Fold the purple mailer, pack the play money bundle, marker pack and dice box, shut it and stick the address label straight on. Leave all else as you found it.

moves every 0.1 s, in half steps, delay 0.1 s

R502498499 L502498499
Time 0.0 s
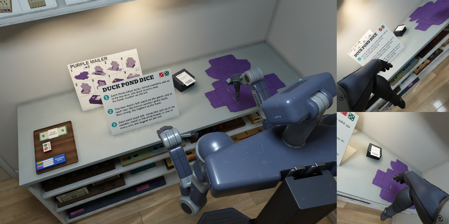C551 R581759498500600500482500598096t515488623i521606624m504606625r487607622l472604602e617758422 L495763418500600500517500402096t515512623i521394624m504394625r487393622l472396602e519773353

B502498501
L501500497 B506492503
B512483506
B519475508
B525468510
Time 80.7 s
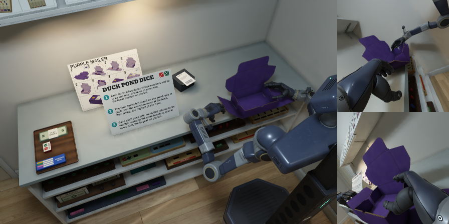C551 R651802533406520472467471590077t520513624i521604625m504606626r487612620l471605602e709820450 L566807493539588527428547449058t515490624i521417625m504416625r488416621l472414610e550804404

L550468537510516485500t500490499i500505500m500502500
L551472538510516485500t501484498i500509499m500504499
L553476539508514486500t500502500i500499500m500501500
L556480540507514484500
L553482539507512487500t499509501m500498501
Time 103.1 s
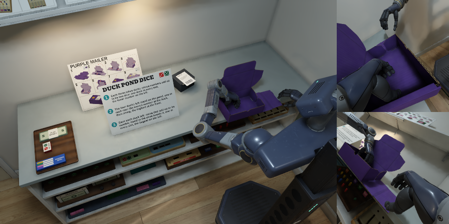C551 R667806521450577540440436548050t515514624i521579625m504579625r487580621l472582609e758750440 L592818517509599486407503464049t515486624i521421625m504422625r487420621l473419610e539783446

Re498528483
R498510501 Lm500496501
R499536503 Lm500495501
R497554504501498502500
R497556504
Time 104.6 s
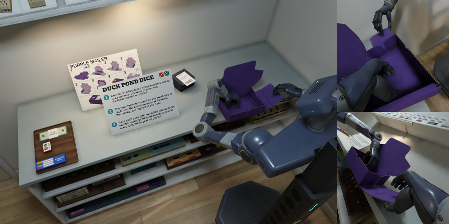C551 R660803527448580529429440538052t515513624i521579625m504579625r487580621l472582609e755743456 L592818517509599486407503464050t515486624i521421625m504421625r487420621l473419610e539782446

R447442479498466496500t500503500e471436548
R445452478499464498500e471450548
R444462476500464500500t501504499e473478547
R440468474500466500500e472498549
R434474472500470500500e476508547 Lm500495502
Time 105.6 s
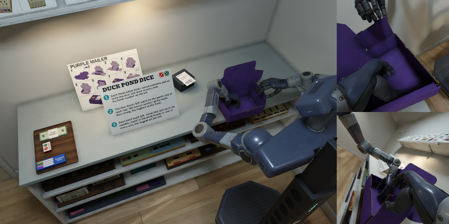C551 R631784514443582500418443500049t515515624i521579625m504579625r487580621l472582609e742729478 L592818517509599486407503464050t515486624i521421625m504421625r487420621l473419610e539783446

hold
R535506513500506500500
R568512524500512500500t501501500
R574518528500520500500t501500501
R565520523500524500500
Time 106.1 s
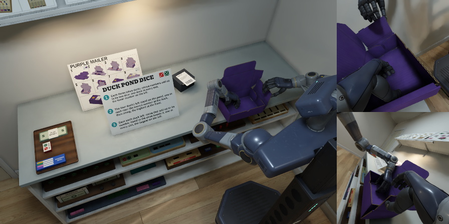C551 R639785517443582503418443504049t515516624i521579625m504579625r487580621l472582609e745730473 L591818517509599486407503464050t515486624i521421625m504420625r487420621l473419610e539783446

R568512520500516496500 Lm500495502
R576506518499500489500t500499500
R582504521498486488500e501484490
R583508527498478488500e499506507
R583522539499476489500e491520530 Lm500496502
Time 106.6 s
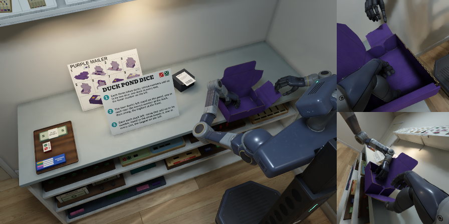C551 R660789523448585506416447510050t515514625i521579625m504579625r487580621l472582609e749729464 L591818517509599486407503464051t515486624i521421625m504420625r487420621l473419610e539783446

R575536545500478491500
R552546537499482494500
R526554522500488496500
R504560507 Lt500504501
R491558496
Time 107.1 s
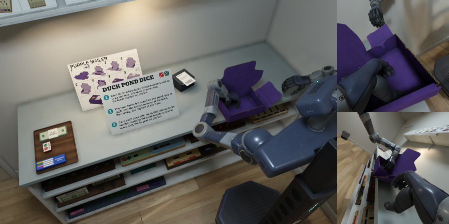C551 R677801533453588497412453494050t515514625i521579625m504579625r487580621l472582609e747737473 L592818517509599486407503464051t515487624i521421625m504421625r487420621l473419610e539783446

R491534496
R495510498 Lt499504500
R497500499 Lm500495501
hold
hold
Re504518495
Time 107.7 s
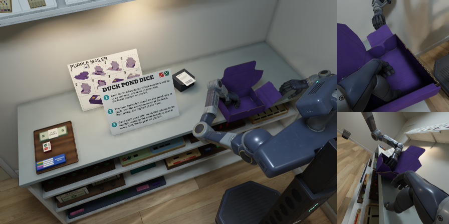C551 R676807532453588497412453494050t515514625i521579625m504579625r487580621l472582609e746742475 L592818517509599486407503464051t515486625i521421625m504420626r487420621l473419610e539783446

Re509536488 Lt500504499
Re508546489
R495498498e507546484
R475496496500498500500e502548492 Lt499503500
R453492489500494504500
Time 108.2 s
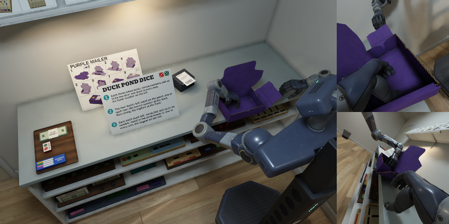C551 R675807532453588497412453494050t515514625i521579625m504579625r487580621l472582609e748750472 L592818517509599486407503464051t515487624i521421625m504420625r487420621l473419610e539783446

R440480490499490510500 Lt499502501
R437470494497486515500 Lm499496502
R438470495498484517500
R436474496498484517500
R434478495497486515500 Lt500502500
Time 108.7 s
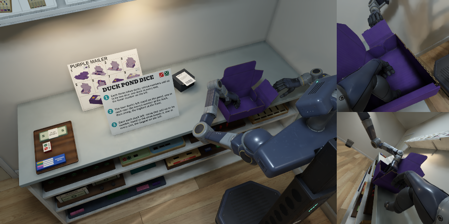C551 R660802530445583491418445486050t515514625i521579625m504579625r487580621l472582609e744756477 L592818517509599486407503464051t515486624i521421625m504420625r487420621l473419610e539783446

R432480496497486515500 Lm500496501
R432480496496488514500
R436482496497492511500m499501500
R442490491 Lt500501501
R448502485499498503500
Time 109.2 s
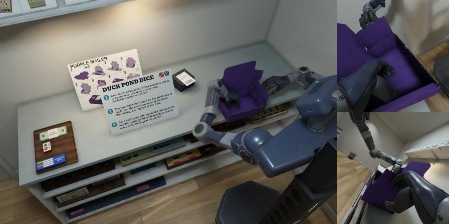C551 R644796529437576482427435479050t515514625i521579625m504579625r487580621l472582609e735760487 L591818517509599486407503464051t515486624i521421625m504420625r487420621l473419610e539783446

R454514482502500499500
R456520483502500495500i500503501m501500500 Lm500497501
R465518485506500483500i500504501 Lt500501500
R475514491510500469500i500504501
R483510494513500461500i501503500
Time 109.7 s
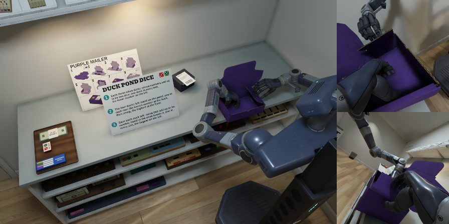C551 R632799526438576481427435478049t515514625i521577625m504579625r487580621l472582609e732760491 L592818517508599486407503464051t515486625i521421625m504420625r487420621l473419610e539783446

R487508493513500457500
R488508495513500457500i500500499 Lm500498502
R489510497513500457500i500499500 Lt500501500
R487520501513500457500
R484526504514500458500m499501501
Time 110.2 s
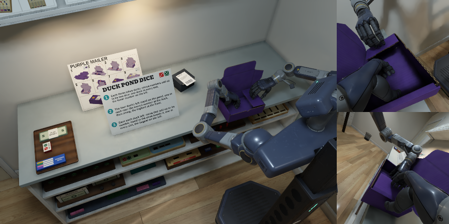C551 R629802525475597492408474472050t515514625i521580625m504579625r487580621l472582609e724738497 L591818517509599486407503464051t515486625i521421625m504420625r487420621l473419610e539783446

R489518504511500474500
Re485494506 Lm500498501
R501502502 Le500498500
Lt500501500m500499501
Rm500499500
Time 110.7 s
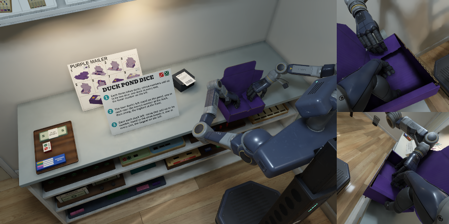C551 R627806526495600499405495471051t515514625i521580626m504580626r487580621l472582609e715729500 L591818517509599486407503464051t515486624i521421625m504420626r487420621l473419610e538782446

R500504500499502498500t500503500i500496500m500496500r500497500l500496500
R504516498492502493500t500505500i500495500m500494500r500495500l500495500
R505532497483500486500i500495500l500495500
R505538497478500485500t500505500i500494500m501500500r500495500l500495500 Lm500499501
R504534500477500487500t500505500i500494500r500496500l500495500
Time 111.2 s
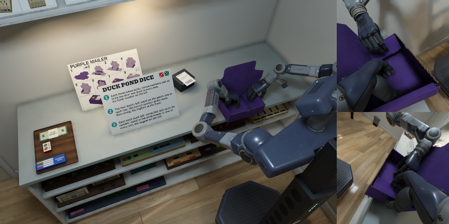C551 R628809526499600493404497471043t515518625i521575626m503577626r487575621l472577609e712730502 L591818517509599486407503464051t515486624i521421625m504420625r487420621l473419610e538782446

R505528502479500491500t500505500i500499500r500500501l500495500 Lt500499500
R504524503483500494500t500505500l500495500
R504516503489500497500t500506500r500501500l500495500
R504508500495500498500t500505498i499496499m500498499r500498499l501500500
R505504502t501518495i499489498m500494499r500497499l500501500
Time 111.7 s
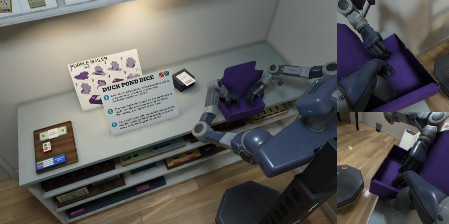C551 R629816526507597477404500472037t516524625i521572626m504579626r487575622l472570609e706737506 L591818517509599486407503464051t515486624i521421625m504420625r487420621l473419610e538782446

R505502502t502529490i499484496m500491498r500496499 Lm500500501
R504500500498500501500t503531488i500483495m500492498r500496499l500498500
R503500501497500504500t503530488i500481494m500493498r501495499l500497500
R503500501495500507500i499480494m500493499l500496500
R503498501494500510500
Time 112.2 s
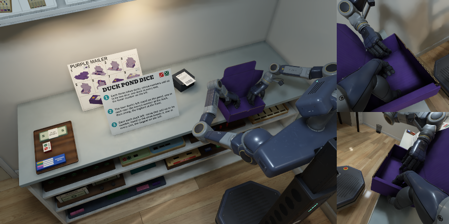C551 R631817526506596474404498471022t516533623i521568625m504571624r487572621l473570609e707739506 L591818517509599486407503464051t515486624i521421625m504420625r487420621l473419610e538782446

R502498499493500513500t503527488i499481494m500495499r500496500l500496500
R500496500493500516500i500482494m500496499l500496499
R497496499495500512500t502525489i500482494m500496499l500498500 Lt500498501
Rt502525489m500497499r500498500
Ri499483494m500497499r500498500 Lt500497500
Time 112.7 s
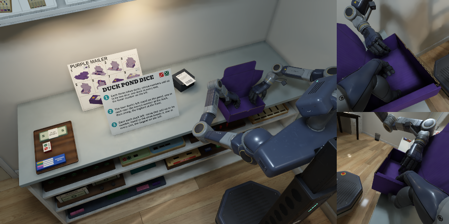C551 R632817527496595469405487471009t516538622i521561624m504564623r488567621l473565609e710744505 L592818517509599486407503464051t515487624i521421625m504421625r487420621l473419610e538782446

Ri499484494r500498500l500498500
R493496499498502501500m500499500r500498500
R492496498506502490500i500486494r500498500 Lt500497500
R494496497513502479500r500498500l500498500 Lm499499501
R494498497513502479500t502526488i499485494m500498500r500498500
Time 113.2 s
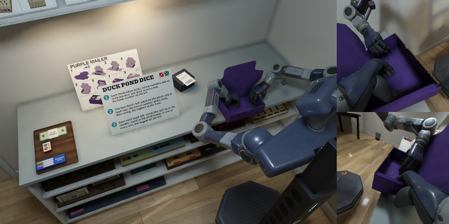C551 R632817527500596471405491471005t516540622i521558624m504561622r488564621l473564609e709742505 L592818517509599486407503464051t515487624i521421625m504421625r487420621l473419610e538782446

R496498497508502489500i499483493r500498500 Lt500496500
R500496500498500505500m500496499r500498500l500499500
R504496503488500520500i499482493r500497499l500498500
R504498503483500528500t500520492i498485495m500497500
R504496503483498528500t500517493i499486495m500498500
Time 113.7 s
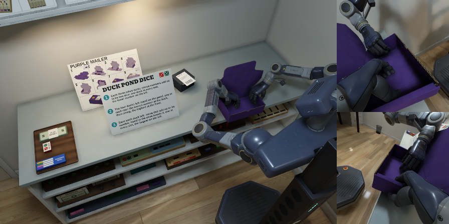C551 R633817527503596473404494471004t516541622i522559625m504561623r488562621l473563609e709740505 L591818517509599486407503464051t515486624i521421625m504420625r487420621l473419610e538782446

R504498503491500512500t501522490i500485494m500498499r500499500
R502500504499504498500t502527487i500485494r500499500 Lm500501500
R498500501508506482500t502529486i499484493
R496502500514506472500t502529486i498483493m500497499 Lt501498500
R497502499509504479500i498481492m500496499r500498500l500498500 Lm500502500
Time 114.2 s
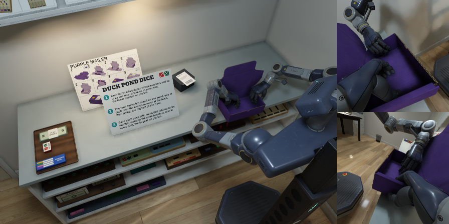C551 R633817527499595469405490470004t516540623i522558625m504560623r488560620l473562609e709743505 L591818517509599486407503464050t514485624i521421625m504419625r487420621l473419610e538782446

Rt501524489i498483493 Lt502497500
R500502500t502528486i497481492r500497499
Rr500496499 Lt502498500m501503501
Ri499482492 L500514496500500500500
R501502502502502499500l500498499 L502508492513498507500
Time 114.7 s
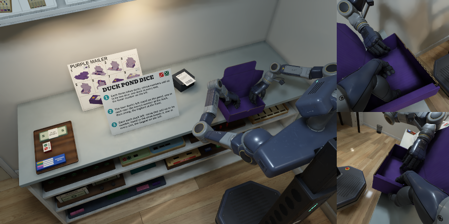C551 R632817527507596473404499471004t515540623i520558625m504560623r488560621l473561610e707739506 L591818517508599486407503464051t514486624i521421625m504419625r487420621l473419610e538782446

L504498486527498512500
L506476483534496511500
L508450482532494508500t499501500
L506426478528492501500t499502500m499499499e475498471
L505412477525490495500e474492473
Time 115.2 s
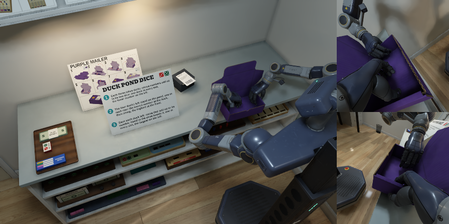C551 R632817527507596473404500472004t515540623i521558625m504560623r487560621l473561609e707738506 L592813515501600509408504462048t516484624i521421625m505422626r487420621l473419610e534785438

L513420479518482492500e482494480
L525442479511470492500
Rt502528486r501495498l501499500 L537466480503458494500
L545484482498450492500
L550494484495448491500
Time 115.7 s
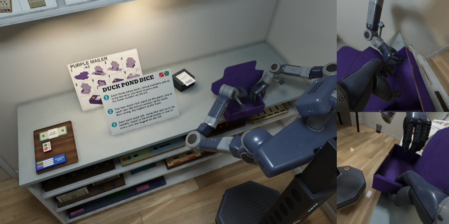C551 R632817527507596473404500472004t515540623i521558625m504560623r488560621l473561609e707738506 L597795510501597524420515443050t515485624i521421625m504421625r487420621l473419610e530785433

L550494484495446491500
L550494484495444491500
L549494485497444490500
L550496491498446492500
L552500499498446492500
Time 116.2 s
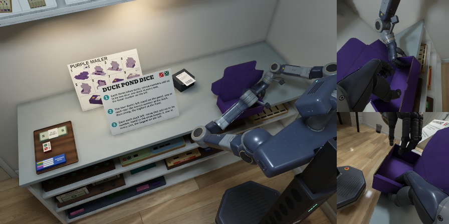C551 R632817527507596473404500472004t515540623i521558625m504560623r488560621l473561609e707738506 L611793506498598520460518410050t515485624i521421625m504421625r487420621l473419610e539786443

L553504510499444494500
L555506518500444496500e588480565
L557508521500444496500e596476559
L557510521499444494500e601480547
L557510521499446494500
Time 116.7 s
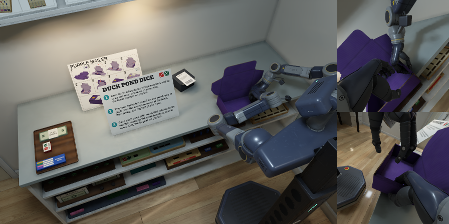C551 R632817527507596473404500472004t515540623i521558625m504560623r488560621l473561609e707738506 L624794508495598517506518402050t515485624i521421625m504421625r487420621l473419610e561782460

Rt502527487m500496498l500499500 L554508518500448496500
L535504510501466497500
hold
hold
hold
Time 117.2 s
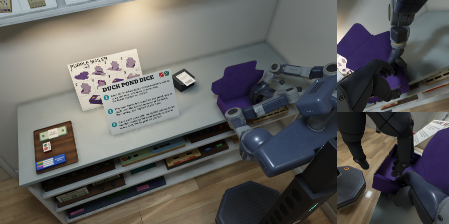C551 R633817527507596473404499472004t515540623i521558625m504560623r488560621l473561609e707738506 L636797513492599514546516413050t515485624i521421625m504421625r487420621l473419610e582779466

hold
hold
hold
L496500497
hold
hold
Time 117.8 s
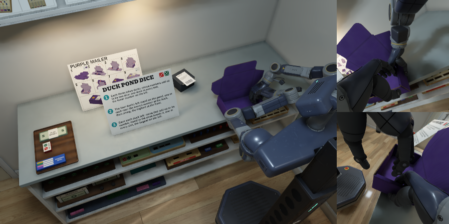C551 R633817527507596473404500472004t515540623i521558625m504559623r488560621l473561609e707738506 L636797513493599514545516412050t515485624i521421625m504421625r487420621l473419610e581779466

hold
L499514498500502500500
L497528499500506500500
L497528499
L496520497
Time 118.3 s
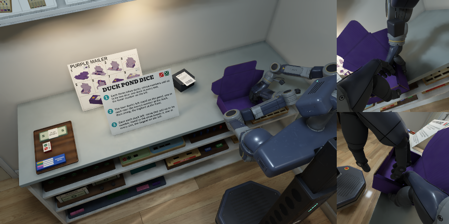C551 R633817527507596473404500472004t515540623i521558625m504559623r488560621l473561609e707738506 L636800513493599514543516411050t515485624i521421625m504421625r487420621l473419610e580781465

L496518497
L494524497
L494530497
L494534497
L494534497
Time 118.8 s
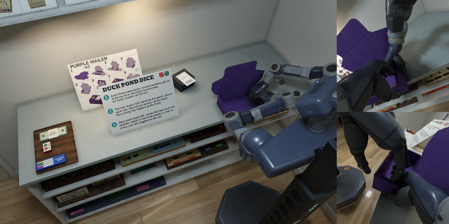C551 R633817527507596474404500472004t515540623i521558625m504560623r488560621l473561609e707738506 L635802513493598518543519412050t515485624i521421625m504421625r487420621l473419610e578783464

hold
hold
Li500501502
Rt501515494i499490496m500498499r500497499
Rt500501500i500499500m500499500r500499500l500499500
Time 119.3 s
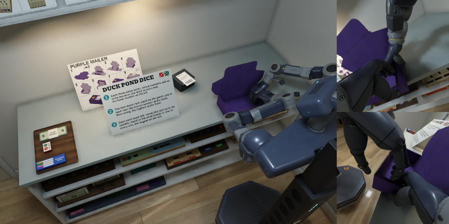C551 R633817527508596474404500472004t515540623i521558625m504560623r488560621l473561609e707739506 L635802513493598520543521412050t515486624i521421625m504421625r487420621l473419610e578784463

Rt500499500i500501500m500501500r500501500l500502500
Rt500498500i500502500m500503500r500503500l500503500
Rt500497500i500503500m500504500r500504500l500504500
Rt500490500i500507500m500508501r500507500l500508500
Rt500483500i500513500m500514501r500511500l500510500 Li500500501
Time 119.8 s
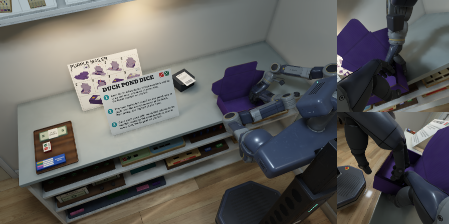C551 R633817527508596474404500472012t515536624i521562625m504564623r488564621l473565610e707739506 L635802513493598520543521412050t515486624i521421625m504421625r487420621l473419610e578784463

Rm500510501l500510500
Rt500492500m500504501r500506500l500507500
hold
Ri500501500
R498500501
L495528498
L496522497
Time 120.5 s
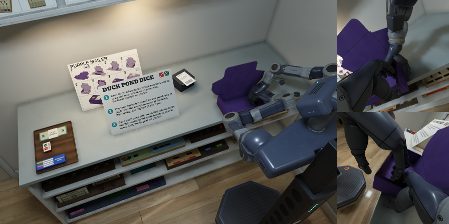C551 R633817527508596474404500472039t515520624i521574625m504574625r488575621l473577610e707739506 L635802513493598520543521412050t515486624i521421625m504421625r487420621l473419610e578784463

L496508497
L496488497e503484510
L491468491491502500500e495478512
Rr500500501 L480452481496510500500e479480507
L479456478498514501500i500500499
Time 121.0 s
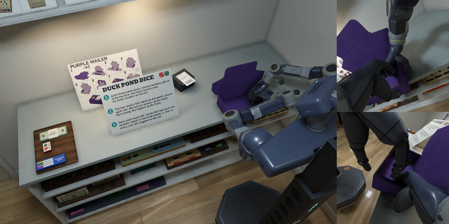C551 R633817527507596473404500472039t515520624i521574625m504574625r488575621l473577610e707739506 L635800513493599515543517411050t515486624i521421626m504421625r487420621l473419610e578781465

Re509526500 L486478487
Re512542500 L495494496
Re512546498 Le500500500
R499496498e509538500 L495500496498506501500
R498478496e504516500 L475498491499526503500
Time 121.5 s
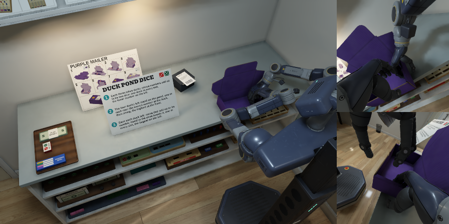C551 R633817527508596474404500472039t515520624i521574625m504574625r488575622l473577610e710745505 L631793510493599514536516408050t515486624i521421625m504421625r487420621l473419610e575780465

R498458496504500500500 L451496486500546504500
R497442499515500503500 L441496484499556507500
R497436499524502507500 L443496483498558508500
R500434500527504508500 L446496484499556507500e407512444
R505440502524510507500 L447496486499554507500e414510440
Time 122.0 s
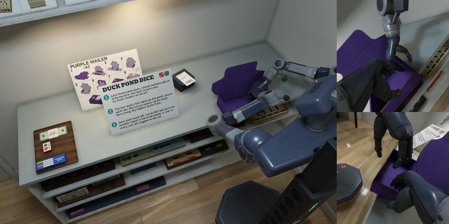C551 R632806528505599484404500473039t515520624i521574625m504574625r488575622l473577610e715740502 L620793507494599516496515401050t515486624i521421625m504421625r487420621l473419610e555783457

R516452509508520507500 L451500490499552507500e430508443
R531466515489532506500 L457504496499546507500
R543476520475540505500 L464508506499540507500
R550482520468544504500 L471510509502538508500
R554486518466546505500 L474510510502536508500
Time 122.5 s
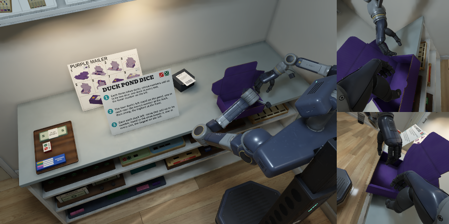C551 R638794531497599485400496496039t515520624i521574625m504574625r488575622l473577610e725733495 L608793506495598518452513413050t515486624i521421625m504421625r487420621l473419610e537785443

R551484518466546505500 L472512511503536510500
R549484519466544505500 L472512511503536510500
R547486522469544506500 L472512511502536508500
R535490526470544512500 L472510511502534508500
R521494534472542520500 L472510511504534507500e486488492
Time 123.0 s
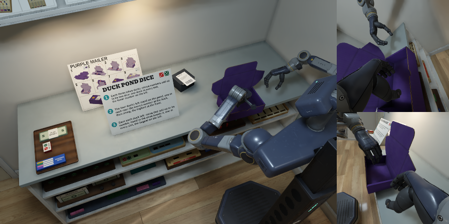C551 R650790536482590461406496535039t515520624i521574625m504574625r488575622l473577610e733734489 L601796510493597522427510433050t515486624i521421625m504421625r487420621l473419610e532785437

R509500541475542525500 L472510511504536507500
R501502543477542529500 L472514511503534510500
R498502542478542530500 L478526510502528508500
R498502542481542531500 L482542510502520504500
R495504541481542531500 L490560510501510502500
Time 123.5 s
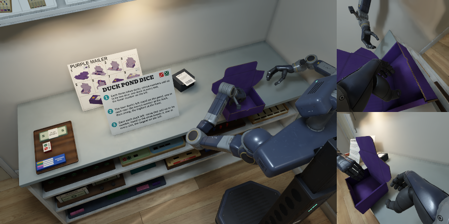C551 R653788546447571454429492570039t515520624i521574625m504574625r488575622l473577610e738744486 L594800513493596526409505460050t515486624i521421625m504421625r487420621l473419610e530783436

R495504541478542530500 L494568510
R497504540478544530500 L497562506
R493502538480542529500e505538488 L496550505e507516492
R489504534481538528500e500524496 L498534501495500498500
R481506528484534525500e495514503 L496520502486500496500
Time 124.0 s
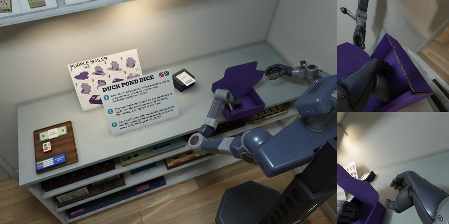C551 R651789559414542471465494594039t515520624i521574625m504574625r488575622l473577610e741756482 L592816516494596527406504466050t515486624i521421625m504421625r487420621l473419610e533790432

R464510518490522515500e487506514 L496516502476500493500
R450516509496510505500e480506522 L494516506469500490500
R449514503 L494514506465502487500
R462508501 L496516505465502487500t503500501
R480502497500500500500 L497516504467502486500t502501501
